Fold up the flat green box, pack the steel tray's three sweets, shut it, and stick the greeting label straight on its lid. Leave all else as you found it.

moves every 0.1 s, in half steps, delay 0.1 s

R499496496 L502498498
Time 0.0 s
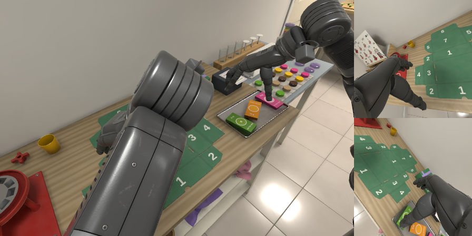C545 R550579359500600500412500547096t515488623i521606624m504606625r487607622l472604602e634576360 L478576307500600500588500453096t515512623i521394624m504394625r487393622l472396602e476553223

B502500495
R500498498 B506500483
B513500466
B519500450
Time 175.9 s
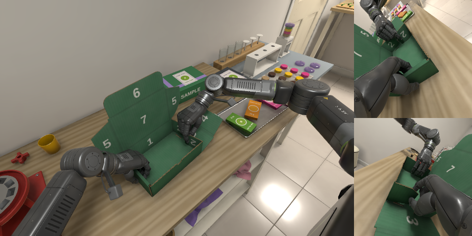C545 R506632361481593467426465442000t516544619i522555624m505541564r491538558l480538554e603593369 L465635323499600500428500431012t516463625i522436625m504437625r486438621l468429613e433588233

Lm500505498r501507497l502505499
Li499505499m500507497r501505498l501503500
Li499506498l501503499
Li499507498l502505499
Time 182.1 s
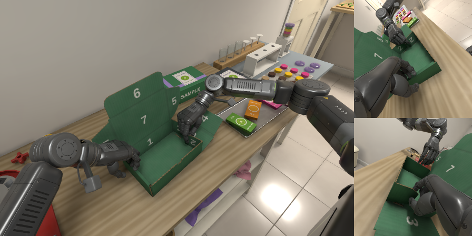C545 R506632361481593468426465443000t515544619i522555624m505541564r491538558l480538554e604593369 L459619320500600500428500430023t515466624i521428625m504427625r487427621l473425610e432582230

L498532499i500497500e500504500
L498534499i500495500m501500501
L497532497i500493502m501499501
Li499494502m501497503
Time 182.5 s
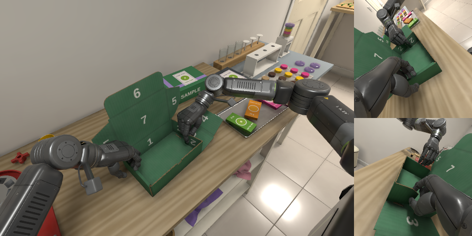C545 R506632361481593468426465443000t515544619i522555624m505541564r491538558l480538554e603593369 L460620320501600502428502430022t515466624i521430624m504429624r487427621l473425610e432582229

Li499496502m501497503
Li499496502m501497503
Li499495502
Li499494502m501496503
Li499492501m501495503
Li499490501m500494502
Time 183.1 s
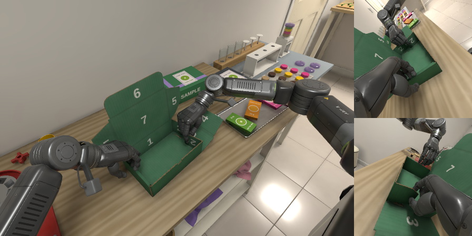C545 R506632361481593467426465443000t515544619i522555624m505541564r491538558l480538554e603593369 L460620320501600503428503430023t515466624i521429625m504428625r487427621l473425610e432582229

Rt501492501i500505500l499500500 Li499488501m500494502
Rt503486501i499506500 Li500488501m499494502
Rt506485501i499506500
Rt502487500i500506499l501500501 Li501490501m499496502
Rt499497500i501506499l500500501 Li502492501m499498502
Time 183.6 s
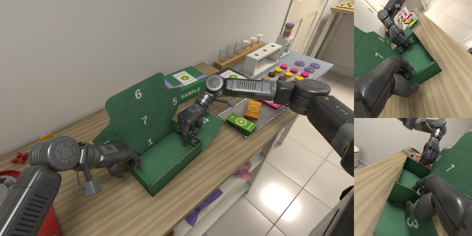C545 R507633360482593467426465442003t518532620i521560623m505541564r491537558l479538554e603593369 L460620320501600503428503430025t515466624i520427625m504426625r487427621l473425610e432582229

Rt496503500i501506499 Li502493501m500499502
Ri501507500 Li503494501m500500502
Ri501508500 Li500505500m500500503
Rt500502500 Li499507499m500500503
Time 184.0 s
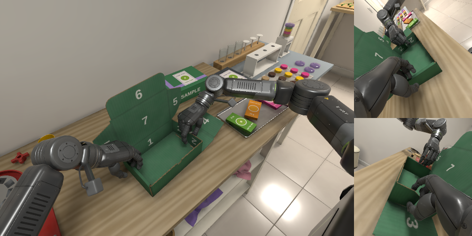C545 R507633360482593467426465442009t516531620i523569622m505541564r491537558l479539554e603593369 L460620321501600503428503430026t515466624i523420626m504429623r487427621l473425610e432582229

hold
Rt500501500 Lm500499503
Ri500501500 Li499501500m500498503
Lm501497503
hold
R499504502 Li500502500m501497503
R499482502e496486502 L494528495i500503500m500497503
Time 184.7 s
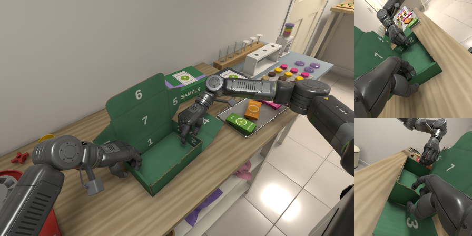C545 R507633360482593467426465442010t516532620i523574622m505541564r491537558l479539554e603593369 L460620321501600503428502430023t515466624i521426626m504430623r487427621l473425610e432582229

R500446500e499470504 L495514496i500504499m500498503
R504408493t500497501i500500501e510458503 L497486495i500504499m499498503
R515394497500500500500t499494503i498500502e516456503 L501452498m498497503
R527392514505498507500t499493503i498499502e520458501 L509416505497496500500i500501500m497495503
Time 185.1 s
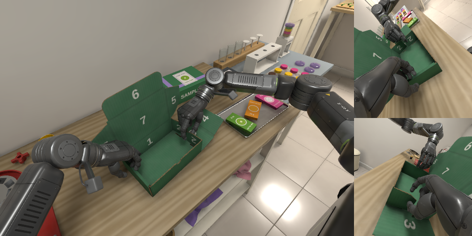C545 R507626360484592465425466443010t516532620i523574622m505541564r490537559l479538554e604588370 L460620321501600501428501430021t515466624i521429625m505431623r487427621l473425610e432582230

R538402539510494513500t499494503e521466499 L524418515499486502500i500498500m499498501
R545418558512492517500t500496501e520476498 L541454529499472502500i500497501m501500500
R555442574509494518500i500500501e523486498 L552494540499462502500
R565468582504496517500e527498496 L554508545499458502500m501501499
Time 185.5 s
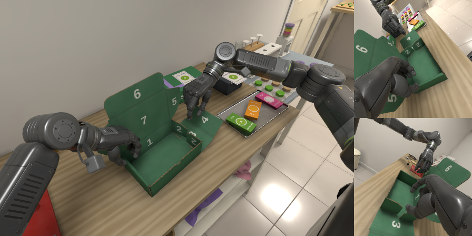C545 R512606365479593469429464440017t515525624i521574625m505541564r490537559l479538554e609581370 L462607323500600500433500426023t515466624i521430625m503426627r487427621l473425610e433574233

R576492584499498514500t500499500e527508496 L554512542500458500500
R580506579493498512500e522510495 L554510542500460500500
R583512579490500510500 L555514540500458500500
R583514579491500508500 L554514542500458500500
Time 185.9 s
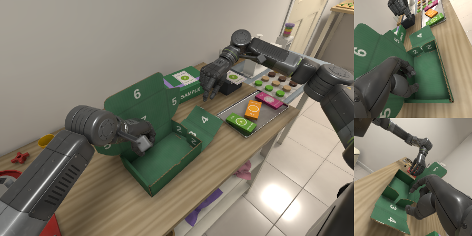C545 R528600384468590469435456438019t515523624i521574625m505541564r490537559l479538554e614581369 L474608333499600498460498408023t515466624i521428626m504428625r487427621l473425610e435570240

R564512561493500505500 L543508533500466500500
R534506528 L523504516
hold
hold
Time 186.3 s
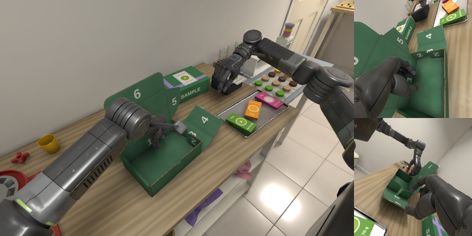C545 R541603397464586465437449441019t515523624i521574625m505541564r490537559l479538554e614583369 L483610340499600498481498402023t515466624i521428626m504428625r487427621l473425610e439566249

R497496495500500500500
hold
hold
hold
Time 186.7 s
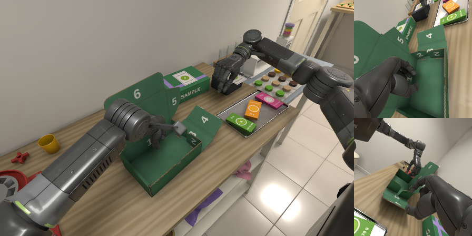C545 R540602396464586465437450440019t515523624i521574625m505541564r490537559l479538554e614583369 L483610340500600498481498402023t515466624i521428626m504428625r487427621l473425610e439567248

R498498496 L499498494
hold
L499498494
hold
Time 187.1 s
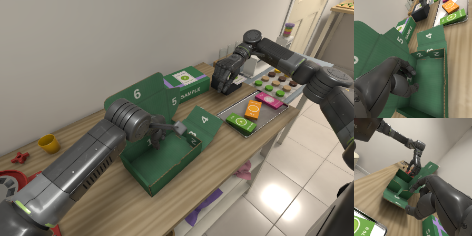C545 R540602396464586465437450440019t515523624i521574625m505541564r490537559l479538554e614583369 L483610339500600498481498402023t515466624i521428626m504428625r487427621l473425610e439567248

hold
Rt500506501i500509500m500498505r500499506l501499504
Rt500514500i500515500m500500509r500500508l501500507
Rt500513500i500514500m501501509r499500508l501500507
Rm500502509r498501509l498500507
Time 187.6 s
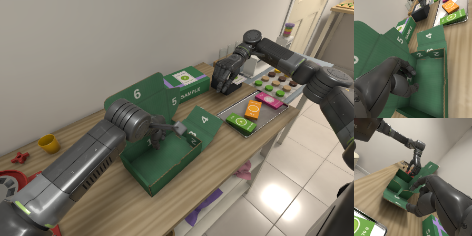C545 R540602396464586465437450440016t515531625i521585626m505539570r491537565l479538559e614583369 L483610339500600498481498402023t515466624i521428626m504428625r487427621l473425610e439567248

Rm500502509r498502509l498501508
Rm499503509r499502509l498501508
Rm500504509r500503509l499502508
Rm500505509r500504509l499503508
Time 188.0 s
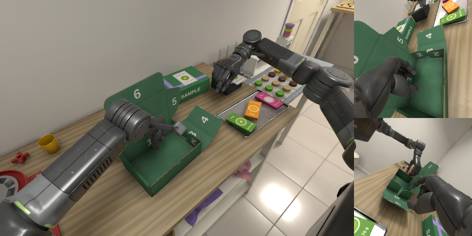C545 R540602396464586465437450440014t515537624i521589626m505542580r489538575l477538568e614583369 L483610339500600498481498402023t515466624i521428626m504428625r487427621l473425610e439567248

Rm500505509r500505509l500504508
Rm499506509r500506509l500505507
Rm499507509r500506509l501506507
Rm500508509r500507508l500506507
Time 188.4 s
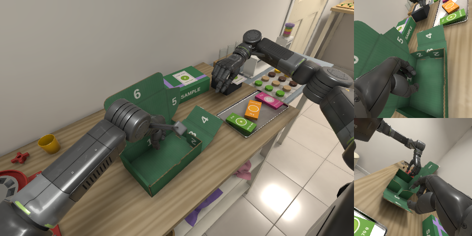C545 R540602396464586465437450440017t515537624i521589626m505548592r489544587l476542578e614583369 L483610339500600498481498402023t515466624i521428626m504428625r487427621l473425610e439567248

Rm501508508r500508508l500505506
Rm500509508r500509508l500503505
Rm500510507r500509507l500502504
R499496494m499511507r500510507l501502504
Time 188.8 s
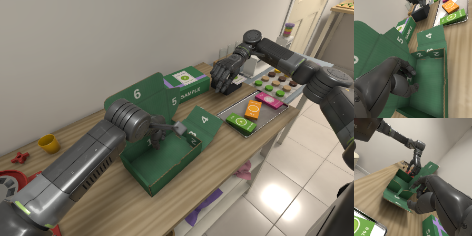C545 R540602396464586465437450440023t515537624i521590626m505560604r489555599l477549587e614583369 L483610339500600498481498402023t515466624i521428626m504428625r487427621l473425610e439567248

Rm499512506r499511506l501502504
Rm500509505r499510505l501502504
Rm500507504r500508505l500502504
Rm500504504r500505504l500502504
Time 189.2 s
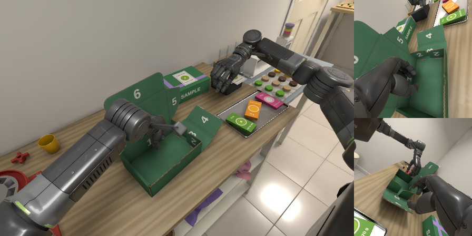C545 R540602396464586465437450440030t515537624i521590626m505573612r488568607l478552592e614583369 L483610339500600498481498402023t515466624i521428626m504428625r487427621l473425610e439567248

Rm500503504r500504504l500502503
Rm500497503r500493503l499497502
Rm500504504r500504503l498507504
Rm500505503r500506503l500504503
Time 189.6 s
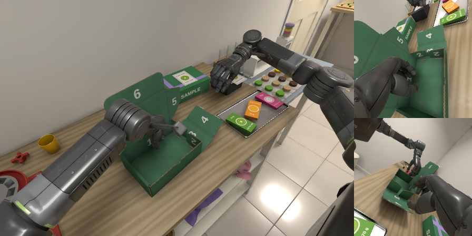C545 R540602396464586465437450440031t515537624i521590626m504575617r488569612l477552596e614583369 L483611339500600498481498402023t515466624i521428626m504428625r487427621l473425610e439567248

Rm500507503r500509503l501505503
Rm500505503r500506503l502501502
Rm500504503r500504503l501502503
Rm500504503r500504503l500502503
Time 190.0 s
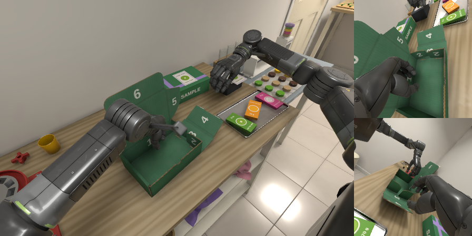C545 R540602396464586465437450440034t515537624i521590626m504582621r488578616l477558600e614583369 L483611339500600498481498402023t515466624i521428626m504428625r487427621l473425610e439567248

Rm500504503r500504502l500503503
Rm500504502r500505502l500503502
Rm500503502r500505502l500504502
Rr500504502l500504502
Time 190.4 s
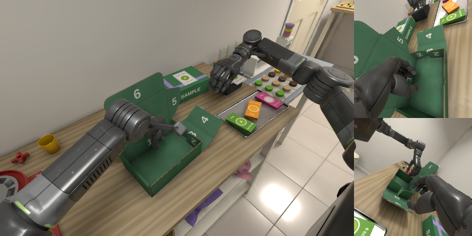C545 R540602396464586465437450440037t515537624i521590626m504588625r488584619l477562604e614583369 L483611339500600498481498402023t515466624i521428626m504428625r487427621l473425610e439567248

Rr500504502l500504502
Rr500503501l499503502
Rl496502502
Rl498508502
Rl501504501
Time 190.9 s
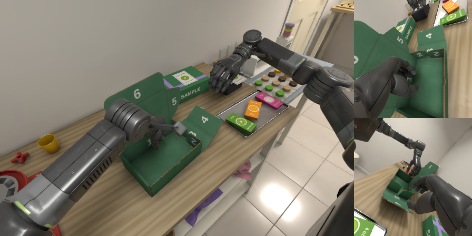C545 R540602396464586465437450440038t515537624i521590626m504589626r488589621l476567607e614583369 L483611339500600498481498402023t515466624i521428626m504428625r487427621l473425610e439567248

Rl502504501
Rl501503501
hold
Rl499504501
Rl499504501
Rl499504500
Rl499505500
Rl499505500
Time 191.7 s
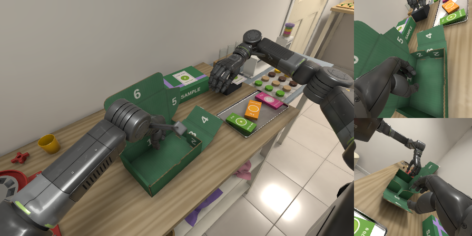C545 R540602396464586465437450440038t515537624i521590626m504589626r488589621l475579610e614583369 L483611339500600498481498402023t515466624i521428626m504428625r487427621l473425610e439567248

hold
Rl500504500
Rl499504499
Rl499506499 Lt500501501i500498500
Rl499505498 Lt500511503i500490502m500495501r500498501
Rl499503499 Lt500527503i500482502m500484502r500490502l499495500
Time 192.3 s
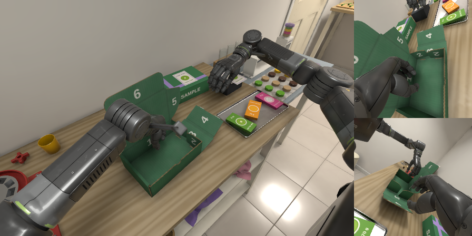C545 R540602396464586465437450440038t515537624i521590626m504589626r488589621l473588609e614583369 L483611339500600498481498402024t515466624i521427626m504428625r487427621l473425610e439567248

Rl500502500 Lt500538499i500473499m500474501r500478502l499486499
Rl500499501 Lt501535496i500477497m500474499r500476501l500477495
Rl500500501 Lm500482498r501481498l500478493
Rl500501500 Lr500487498l500486494
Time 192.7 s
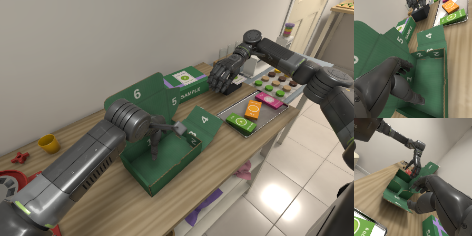C545 R540602396464586465437450440038t515537624i521590626m504589626r488589621l472591608e614583369 L483611339500600498481498402087t515502626i521399626m504403627r487406624l472410608e439567248

Rl500501500 Lt500503499l500493497
hold
L500520497t500495501i500505500m500505499r500507500l500503502
L498560496t500490502i500510501m500511500r500512500l500508504
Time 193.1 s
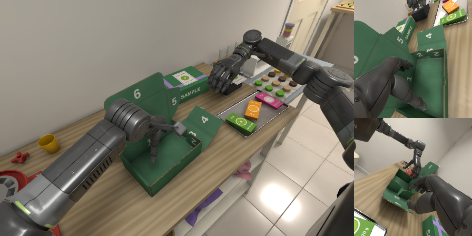C545 R540602396464586465437450440038t515537624i521590626m504589626r488589621l472591609e614583369 L483611339500600498481498402096t515512623i521397625m504394625r487393622l472396602e439567248

L497590495t500485501i500510500m500512500r500511500l500510505e494540501
L497598495t499488500m500512500r500511500l500509504e496542502
R501522498 L498586496t499496500i500505499m500505500r500504500
R504566501 L501570496t500497500i500503500m500504500r500504500l500503501
